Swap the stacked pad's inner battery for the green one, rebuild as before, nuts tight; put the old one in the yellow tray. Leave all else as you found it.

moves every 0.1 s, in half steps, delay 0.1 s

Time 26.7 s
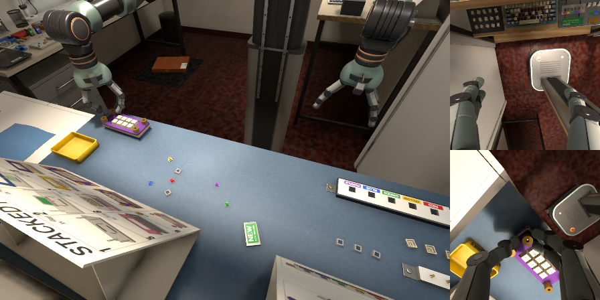C548 R407605389500600500588500548020t500482646i512519647m488519647e434539463 L579602376500600501413499549126t500575645i512426647m488426647e617530444

R501494506500602500500
R501496506500612500500
R501498504500612500500
R503498504500610500500
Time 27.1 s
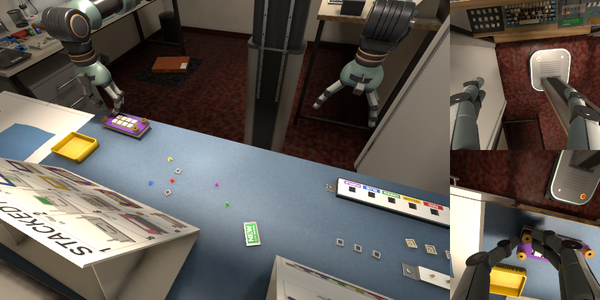C548 R407604390500600500598500480020t500481646i512518646m488518647e433538464 L579602376500600501413499549126t500575645i512426647m488426647e617530444

R503498504500612500500
R504500501500612500500
R504500501500612500500
R504498501500610500500
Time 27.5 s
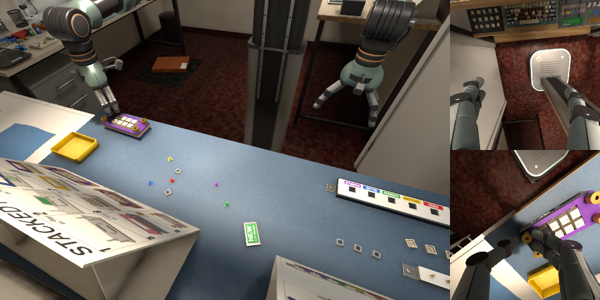C548 R407604390500600500550500414020t500481646i512518646m488518647e433538464 L579602376500600501413499549126t500575645i512426647m488426647e617530444

R504498501500610500500
R504498501500610500500
R504498501500612500500
R504498499500612500500
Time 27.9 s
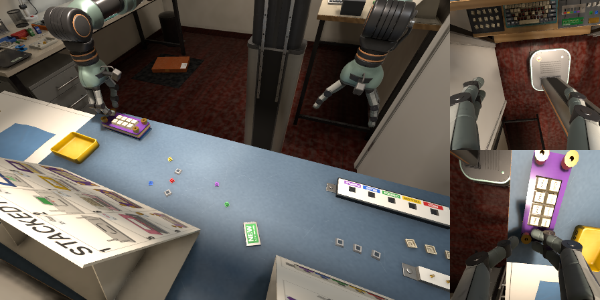C548 R408604390500600500470500405020t500481646i512518646m488518647e434538465 L579602376500600501413499549126t500575645i512426647m488426647e617530444

R504500497500612500500
R504498497498610500500
R502498498498610500500
R502498498500608500500
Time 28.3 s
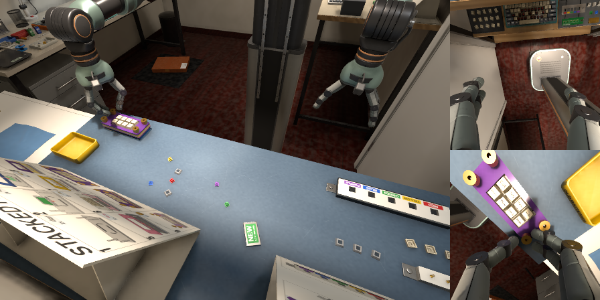C548 R408604390500600500408500460020t500481646i512518646m488518647e434539464 L579602376500600501413499549126t500575645i512426647m488426647e617530444

R502498498500612500500
R500498498500614500500
R500500498500614498500
R500500498500612498500
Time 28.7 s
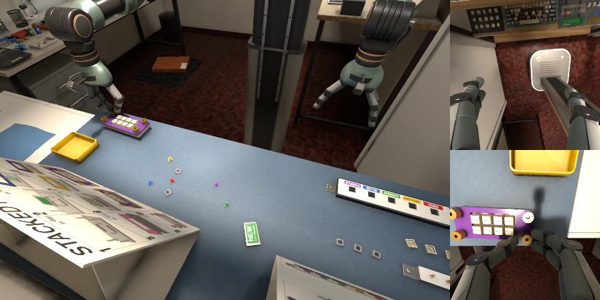C548 R408604389500600500409500541020t500481646i512518646m488518647e435539464 L579602376500600501413499549126t500575645i512426647m488426647e617530444

R498498498500608500500
R498500498500610500500
R500504498500586500500
R500508500500544500500
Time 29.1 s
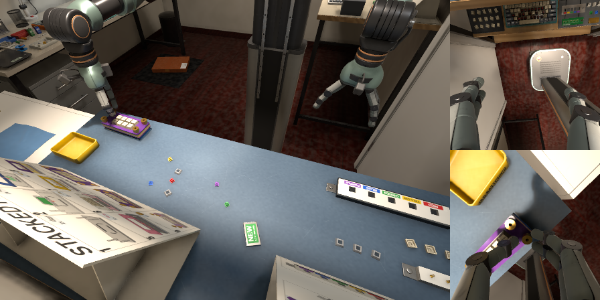C548 R408605389500600500469500595020t500481646i512518646m488518647e434539463 L579602376500600501413499549126t500575645i512426647m488426647e617530444

R500506500
hold
hold
R502498502
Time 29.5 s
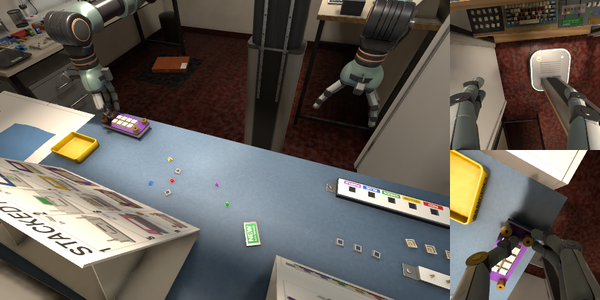C548 R407606388500600500488500599020t500481646i512518646m488518647e435540462 L579602376500600501413499549126t500575645i512426647m488426647e617530444

hold
Rt500505500i500495500m500495500
hold
Rt500505500i500495500m500495500
Rt500505500i500498500m500499500
Rt500505500i500501500
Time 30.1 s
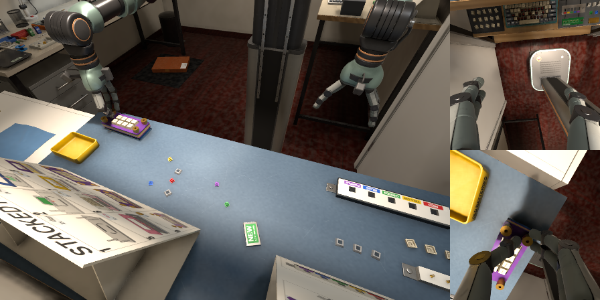C548 R408606389500600500488500599012t500486646i512514647m488515647e435540463 L579602376500600501413499549126t500575645i512426647m488426647e617530444

Rt500505500i500501500m500501500
Rt500504498i500495498m500494498
Rt500509495i500489496m500489496
Rt500513492i500485494m500485494
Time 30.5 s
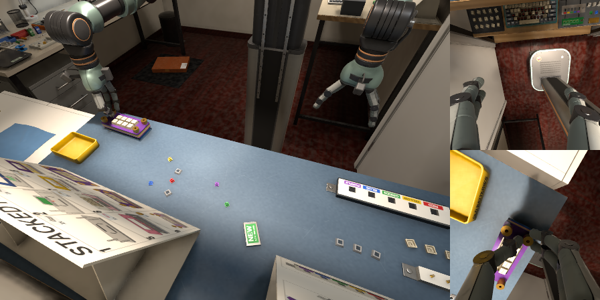C548 R408606388500600500488500599009t500489646i512515647m488515647e435540463 L579603376500600501413499549126t500575645i512426647m488426647e617530444

Rt500513493i500487495m500487495
R502498500500474500500
R504498501500428502500
R504498501500398502500i500490496
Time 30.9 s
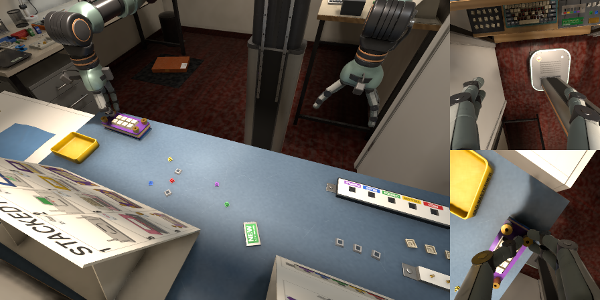C548 R408606389500600500473500596006t500489645i512512646m488513646e435540462 L579602376500600501413499549126t500575645i512426647m488426647e617530444

R504498501500388500500
R503498504500386500500
R503498504498388500500
R501498504500384500500
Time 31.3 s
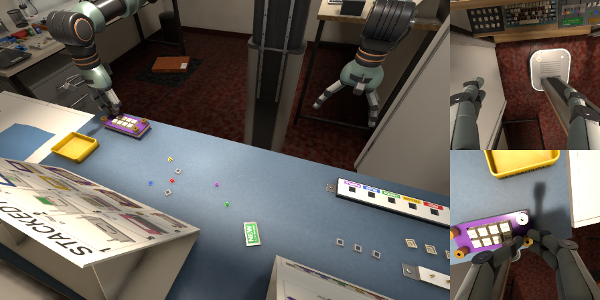C548 R408606389500600500410500544006t500489645i512512646m488513646e436540463 L579602376500600501413499549126t500575645i512426647m488426647e617530444

R501498504500388500500
R499498504500386500500
R499498504500386500500
R498498502500388500500
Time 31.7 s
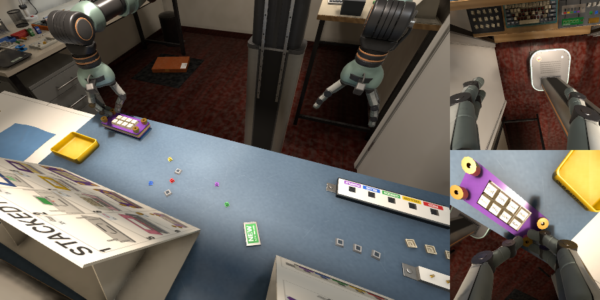C548 R408606390500600500408500460006t500489645i512512646m488512646e435539464 L579603376500600501413499549126t500575645i512426647m488426647e617530444

R498498502500388500500
R498498502500384500500
R496498503500386500500
R496498501500384500500
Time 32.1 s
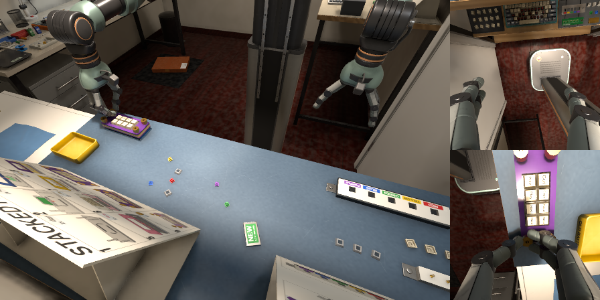C548 R408606390500600500470500405006t500489645i512512646m488512646e435539464 L579602376500600501413499549126t500575645i512426647m488426647e617530444

R498498500498388500500
R498498498498388500500
R498498498500388502500
R498498498500388502500
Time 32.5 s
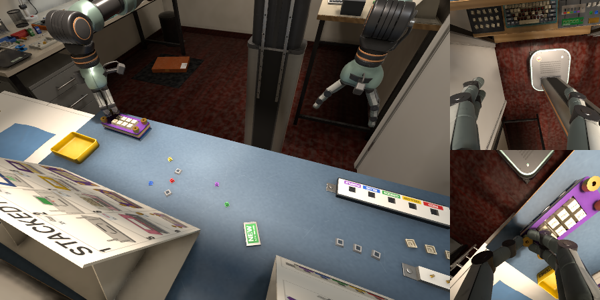C548 R407606390500600499552499415006t500489645i512512646m488512646e434539465 L579602377500600501413499549126t500575645i512426647m488426647e617530444

R499498496500386500500
R499498496500386500500
R501498496500386502500
R501498496500386502500
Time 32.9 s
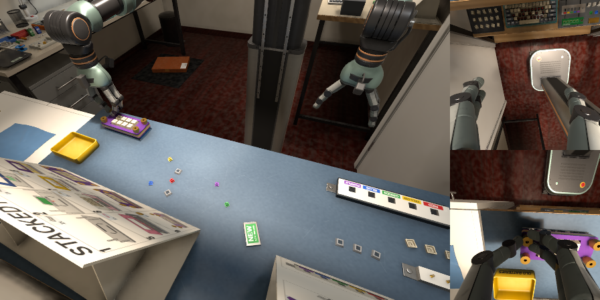C548 R406606390500600500599500484006t500489645i512512646m488512646e434539464 L579602376500600501413499549126t500575645i512426647m488426647e617530444

R503498495500388500500
R504498497500410500500
R504498497500456500500
R502498500
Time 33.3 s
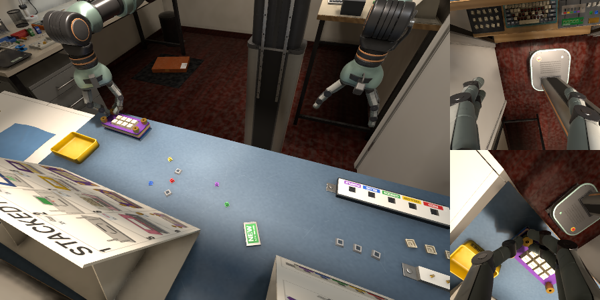C548 R406606389500600500585500552006t500489645i512512646m488512646e434539463 L579602376500600501413499549126t500575645i512426647m488426647e617530444

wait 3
Rt500510495i500492497m500492497
Rt500504499i500497499m500497499
R502496500t500499500i500501500m500501500
Rt500498500i500502500m500502500
R502498500t500497500i500503500m500503500
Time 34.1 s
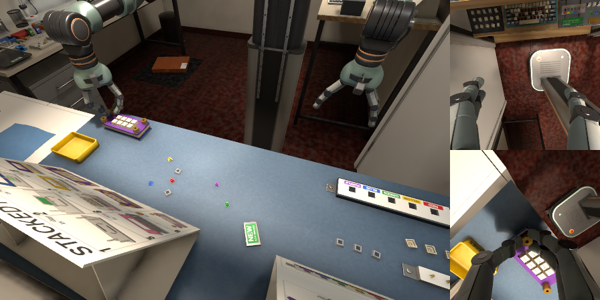C548 R407606389500600500585500553008t500488645i512513646m488513646e434539463 L579602376500600501413499549126t500575645i512426647m488426647e617530444

Rt500497500i500503500m500503500
Ri500503500m500503500
Rm500501500
Rt500498500m500501500
Rt500497500
R500498502500502500500m500501500
R502494502500510500500i500501500
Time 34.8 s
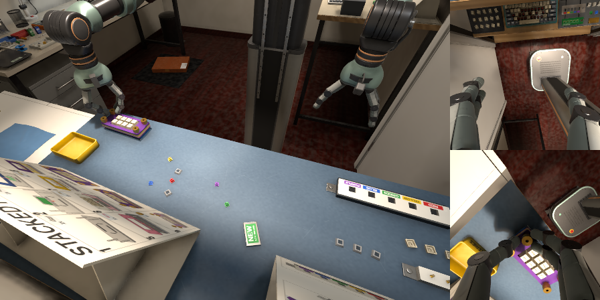C548 R407606389500600500585500553017t500483645i512517646m488517646e434539463 L579602376500600501413499549126t500575645i512426647m488426647e617530444

R502490500500526500500
R500490502500562500500
R499494504500594500500
R499496506500606500500
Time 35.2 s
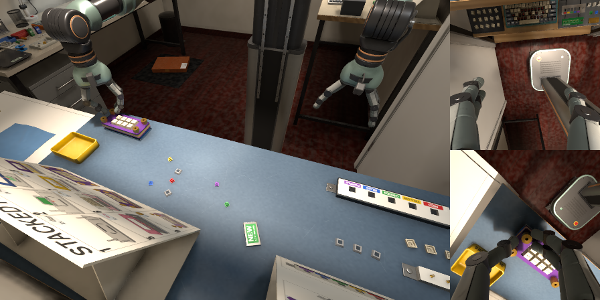C548 R407604389500600500595500530020t500481645i512518646m488518646e434539463 L579602376500600501413499549126t500575645i512426647m488426647e617530444

R501498504500610500500
R503498504500610500500
R505498503500612500500
R505498503500612500500
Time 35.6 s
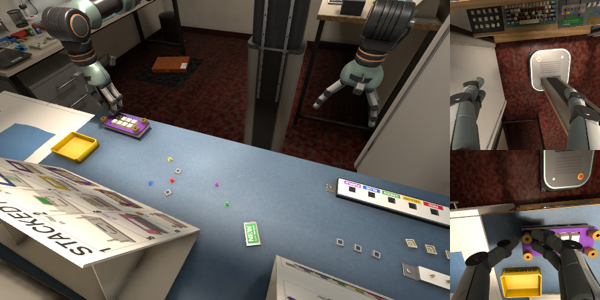C548 R407604390500600500587500451020t500481645i512518646m488518646e433538464 L579602376500600501413499549126t500575645i512426647m488426647e617530444

R505500503500612500500
R504498501500612500500
R504498501500612500500
R504498501500610500500
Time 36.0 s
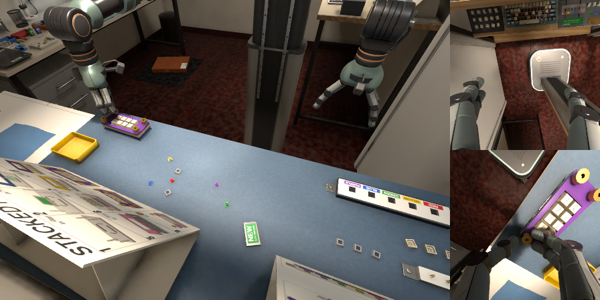C548 R407604390500600500521500402020t500481645i512518646m488518646e434538465 L579602376500600501413499549126t500575645i512426647m488426647e617530444

R504500499500612500500
R504500499498612500500
R504498499498612500500
R502498500500612498500
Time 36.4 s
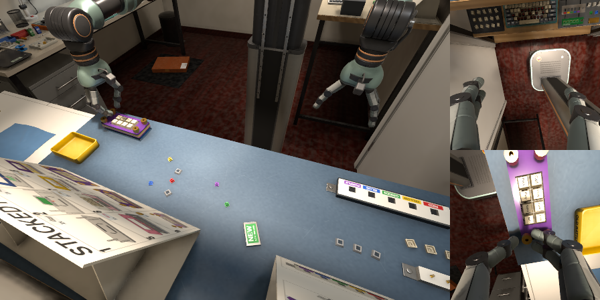C548 R408604390500600500441500419020t500481645i512518646m488518646e434539465 L579602376500600501413499549126t500575645i512426647m488426647e617530444

R502498498500610498500
R502498498500610500500
R502498498500610500500
R501498496500612500500
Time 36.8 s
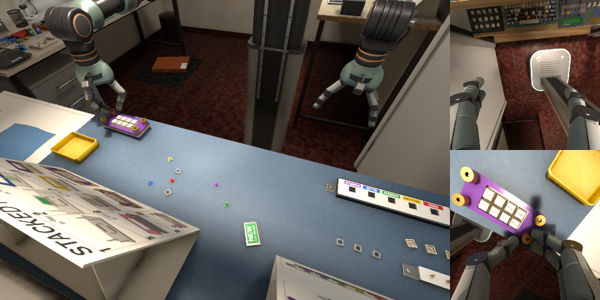C548 R408604390500600500401500489020t500481645i512518646m488518646e434539464 L579602376500600501413499549126t500575645i512426647m488426647e617530444

R499498496500612500500
R500498498500612500500
R500498498500610500500
R498500498500610500500
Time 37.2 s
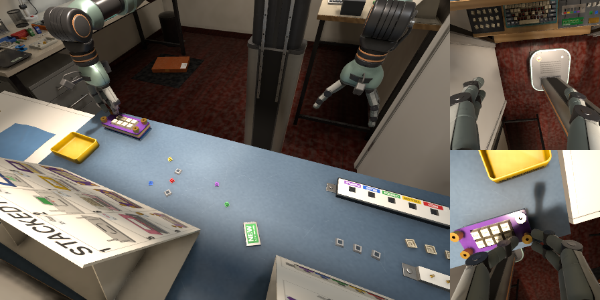C548 R408604389500600500426500568020t500481645i512518646m488518646e434539464 L579602376500600501413499549126t500575645i512426647m488426647e617530444

R498504498500604500500
R500506500500564500500
R502508502500522500500
hold
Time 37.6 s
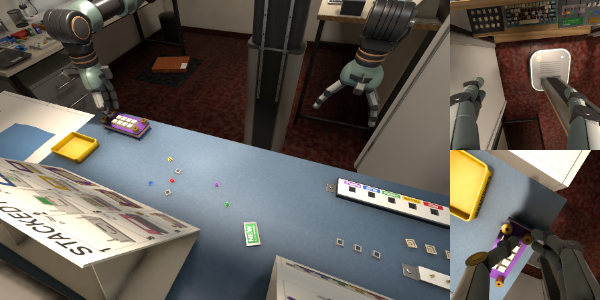C548 R407605388500600500486500599020t500481645i512518646m488518646e435540463 L579602376500600501413499549126t500575645i512426647m488426647e617530444

hold
R500498500
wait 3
Rt500505500i500496500m500495500
hold
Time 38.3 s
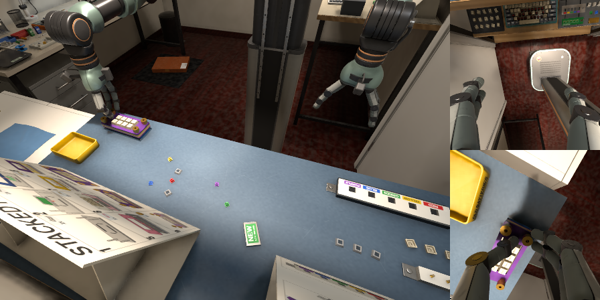C548 R408606388500600500488500599020t500481645i512518646m488518646e435540462 L579602376500600501413499549126t500575645i512426647m488426647e617530444

Ri500496500
Rt500505500i500495500m500498500
Rt500505500i500501500m500501500
Rt500501500i500499500m500499500
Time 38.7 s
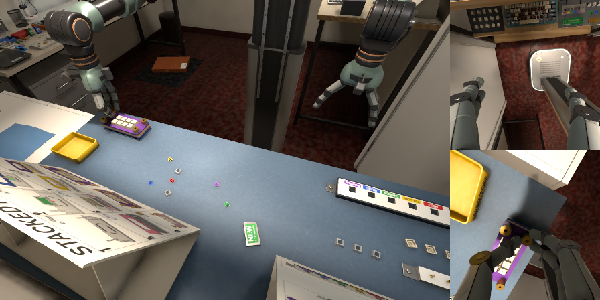C548 R408606389500600500488500599011t500487646i512514647m488514647e435540462 L579602376500600501413499549126t500575645i512426647m488426647e617530444

Rt500505498i500496498m500494498
Rt500509495i500490496m500489496
Rt500511495i500489496m500488496
Rt500509496i500492497m500492497
R502498500500474500500m500492497
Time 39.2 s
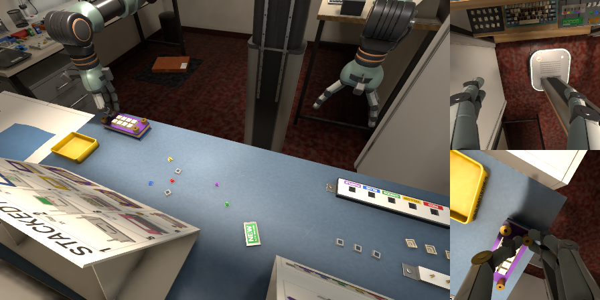C548 R408606388500600500488500599007t500488645i512513646m488512646e435540462 L579602376500600501413499549126t500575645i512426647m488426647e617530444

R502498502500430500500i500493498
R504498501500400500500
R504498501500388500500
R503498504498384500500
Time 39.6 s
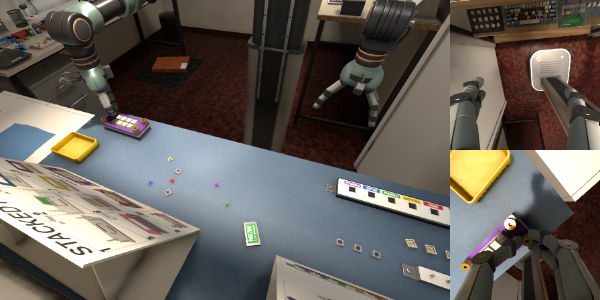C548 R408606389500600500446500584007t500489645i512513646m488512646e435540463 L579602376500600501413499549126t500575645i512426647m488426647e617530444

R503498504498386500500t500510495i500492497m500491497
R503498504500388500500t500512494i500491496m500490496
R503498504500388500500t500510495i500492497m500492497
R501498504500388500500t500509496i500493497
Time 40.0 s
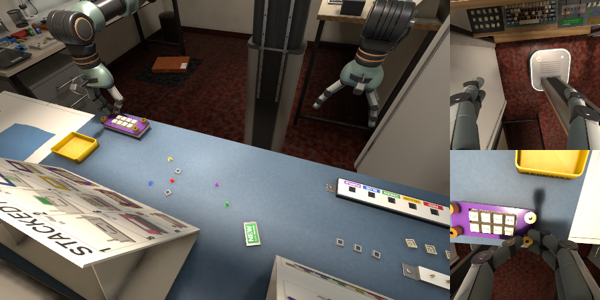C548 R408606389500600500401500512006t500489645i512512646m488512646e435539464 L579602376500600501413499549126t500575645i512426647m488426647e617530444

R500498502500386500500i500494498
R500498502500386500500i500493498
R498498502500388500500i500494498
R498498502500388500500
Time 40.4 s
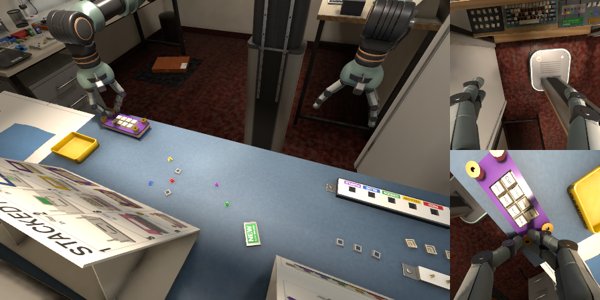C548 R408606390500600500425500433006t500489645i512512646m488512646e435539464 L579602376500600501413499549126t500575645i512426647m488426647e617530444

R498498502500386500500
R498498500500386500500
R498498500498386500500
R498498500498386500500
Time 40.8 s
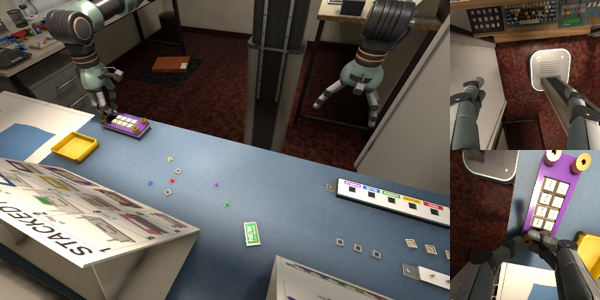C548 R407606390500600500501500400006t500489645i512512646m488512646e434539464 L579602376500600501413499549126t500575645i512426647m488426647e617530444

R500498498500384502500t500509496
R500498498500386502500t500510496i500492497m500491497
R500498498500386500500i500493497m500492497
R500498498500386500500t500511495i500492497m500491496
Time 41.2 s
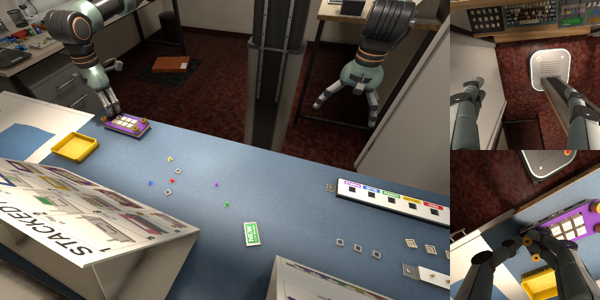C548 R407606390500600500576500435006t500489645i512512646m488512646e434539464 L579602376500600501413499549126t500575645i512426647m488426647e617530444

R502498498500384502500t500512495i500491497m500490496
R502498498500386502500t500513494i500491496m500489495
R501498496500386500500m500489496
R502498498500412500500
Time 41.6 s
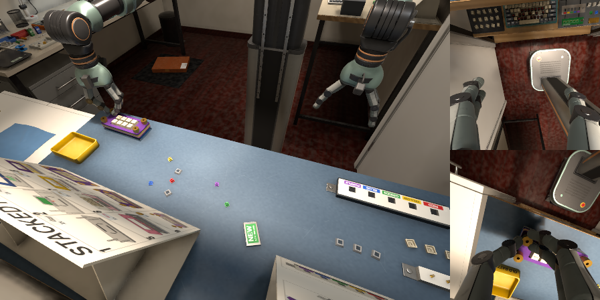C548 R407606389500600500599500516006t500489645i512512646m488512646e434539463 L579602376500600501413499549126t500575645i512426647m488426647e617530444

R502498500500458500500
R502498500500490500500t500511495i500493497m500491496
Rt500508496i500495498m500493497
hold
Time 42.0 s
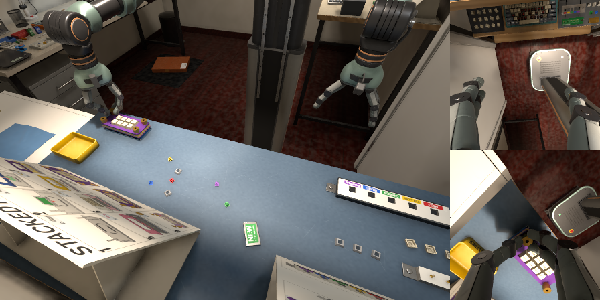C548 R407606389500600500585500553006t500489645i512512646m488512646e434539463 L579602376500600501413499549126t500575645i512426647m488426647e617530444

R502496502i500494498
R502492502m500492497
R500488502
R500488502
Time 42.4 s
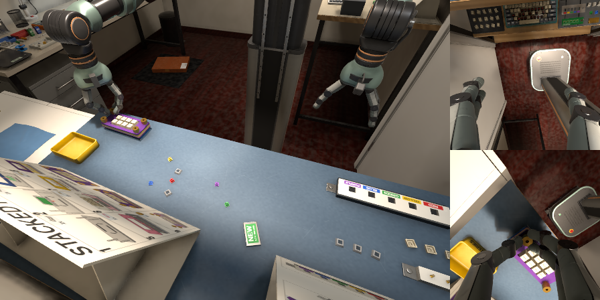C548 R407605389500600500585500553006t500489644i512512646m488512646e434539463 L579602376500600501413499549126t500575645i512426647m488426647e617530444

R500490500
hold
hold
hold
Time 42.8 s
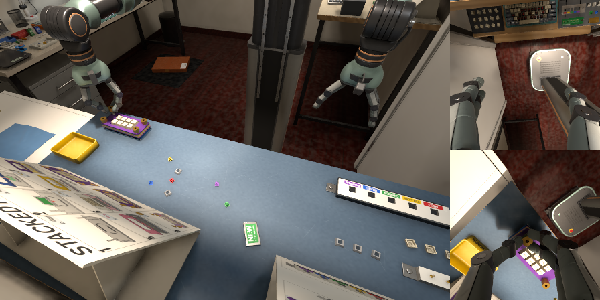C548 R407604389500600500585500553006t500489644i512512646m488512646e433539463 L579602376500600501413499549126t500575645i512426647m488426647e617530444

R502490502
R502480500
R503476491500508500500
R506478477500520500500
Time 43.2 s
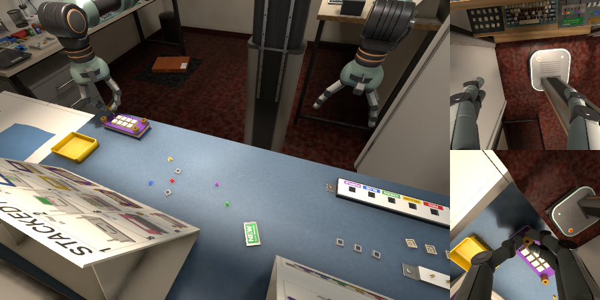C548 R407601388500600500585500552006t500489644i512512646m488512646e432538464 L579602376500600501413499549126t500575645i512426647m488426647e617530444

R512486451500540500500
R517494426500560500500
R522498407500578500500
R524500396500588500500
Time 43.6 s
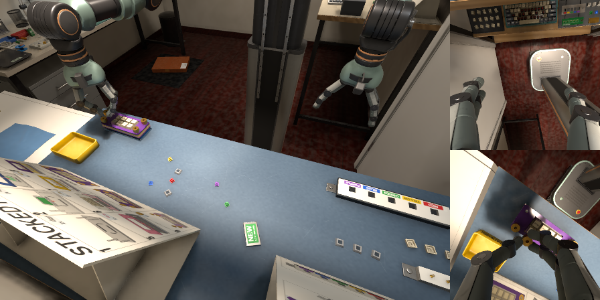C548 R409599376500600500598500519006t500489644i512512646m488512646e437542453 L579602377500600501413499549126t500575645i512426647m488426647e617530444

R522498405500580500500t500509497i500493498
R518500428500562500500t500511496i500492497m500490496
R512512455500542502500t500509497i500493498m500491497
R506526477500522502500i500494498m500492497
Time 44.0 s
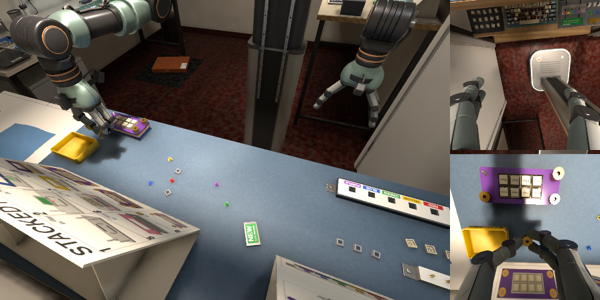C548 R414600357500600500594500465006t500489645i512512646m488512646e445544431 L579603376500600501413499549126t500575645i512426647m488426647e617530444

R503544491498510500500t500508496
R500558498
R500554502
R502532502t500510495i500493497m500491496
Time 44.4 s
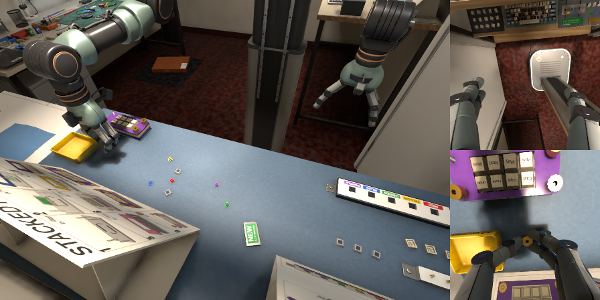C548 R414610355500600500591500458006t500489645i512512646m488512646e448544426 L579603376500600501413499549126t500575645i512426647m488426647e617530444

R502514502t500508497i500494498m500492497
hold
hold
hold
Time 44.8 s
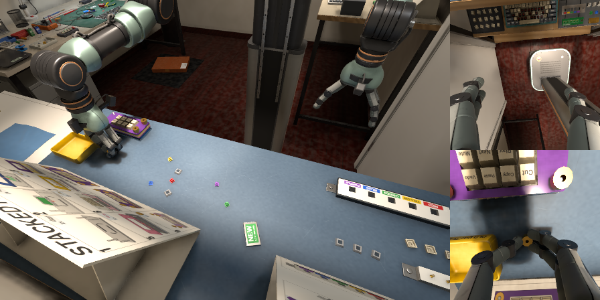C548 R414614355500600500591500459007t500488645i512512646m488512646e448544426 L579603376500600501413499549126t500575645i512426647m488426647e617530444

hold
Rt500505498i500497499m500496498
Rt500500499i500499500m500499500
R500498502t500498500i500502500m500502500
Rt500497500i500503500m500503500
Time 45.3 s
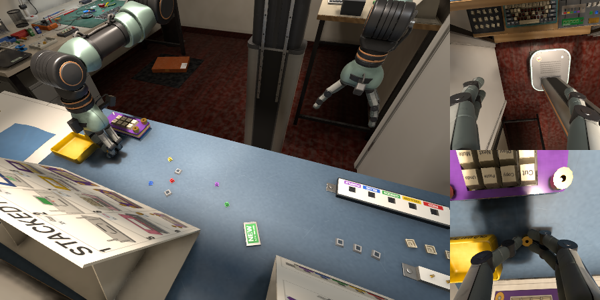C548 R414614355500600500591500459008t500487645i512512646m488513647e448544426 L579603376500600501413499549126t500575645i512426647m488426647e617530444

Rt500497500i500504500m500504500
Rt500497500i500504500m500504500
Rt500497500
Rt500497500
